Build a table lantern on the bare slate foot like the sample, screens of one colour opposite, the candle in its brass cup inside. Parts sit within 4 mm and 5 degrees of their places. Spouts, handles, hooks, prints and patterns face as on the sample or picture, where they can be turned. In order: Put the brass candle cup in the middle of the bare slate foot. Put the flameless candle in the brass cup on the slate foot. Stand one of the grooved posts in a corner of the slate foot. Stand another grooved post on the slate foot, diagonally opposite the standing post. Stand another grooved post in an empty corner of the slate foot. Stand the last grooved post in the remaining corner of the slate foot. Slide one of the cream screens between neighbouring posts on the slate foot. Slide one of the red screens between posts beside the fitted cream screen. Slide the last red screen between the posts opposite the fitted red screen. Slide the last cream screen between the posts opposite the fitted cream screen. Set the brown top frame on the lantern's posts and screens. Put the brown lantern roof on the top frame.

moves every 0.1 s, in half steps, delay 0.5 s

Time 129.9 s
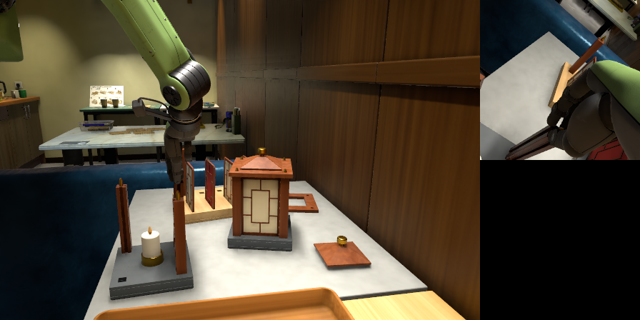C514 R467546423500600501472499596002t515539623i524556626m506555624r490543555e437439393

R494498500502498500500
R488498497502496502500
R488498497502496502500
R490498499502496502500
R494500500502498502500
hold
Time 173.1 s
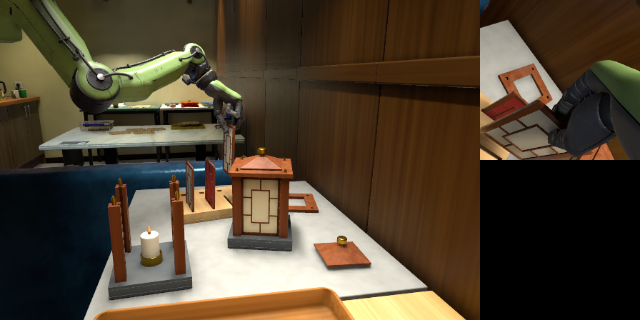C514 R493529492506596473594503534000t515538624i523554625m506553625r490544555e419498443

hold
hold
R494496500502496496500
R488492497503492490500
R480490497505486486500
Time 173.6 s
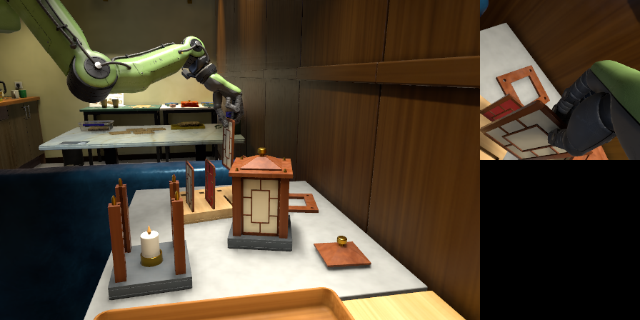C514 R493527492506596473594504534000t515538624i523554625m506553625r490544555e419494442

R476488496507482482500
R472488498509478479500
R470488498512474477500
R470490498512472477500
R474488496511470479500
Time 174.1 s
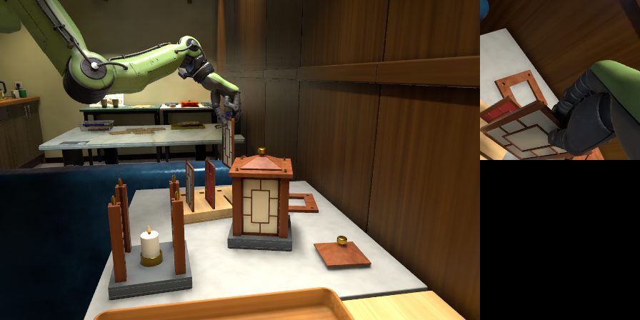C514 R491525492514596475592497539000t515538624i523554625m506553625r490544555e416495438

R476488494509470479500
R476488492509468481500
R475486490507468482500
R475484490505466486500
R477484490503464488500
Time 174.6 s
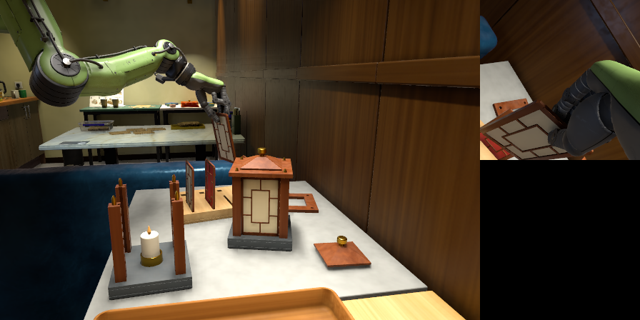C514 R485522491537592491577475558000t515538624i523554625m506553625r490544555e410493419

R479484491499464490500
R480484493497464492500
R480484495494462494500
R480484495492462495500
R480484497490464497500
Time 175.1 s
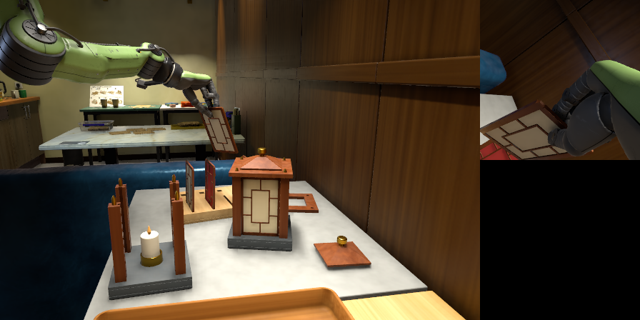C514 R479518490551586510551461577000t515538624i523554625m506553625r490544555e411479399

R482486497488464497500
R482488499486464499500
R484488501484466499500
R484488503484466501500
R486488503484466501500
